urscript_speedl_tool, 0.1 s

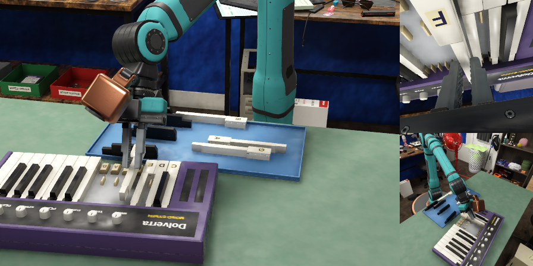R -131 574 932, -7 84 -54, 99 0 -13, 11. Camera 660, 0 48 88, 100 1 0

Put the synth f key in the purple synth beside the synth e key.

speedl(in_tool([0.018, -0.002, 0.036, 0.02, 0.03, -0.02]), a=5)
rq_move(255)
